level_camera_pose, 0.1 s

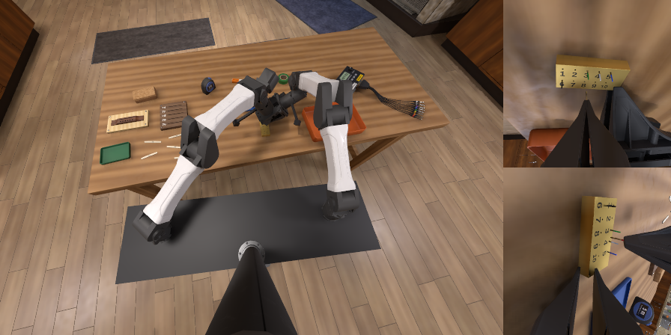R 83 665 517, -77 63 -12, -63 -78 -5, 15. L 68 629 472, 47 86 20, -37 -1 93, 0. Camera 681, 0 93 38, 100 0 0
R521666379423563488437422495015 L517657368547586520463499593000

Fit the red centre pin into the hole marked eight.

R521666379423563488437422495014 L517658368547586520463499593000
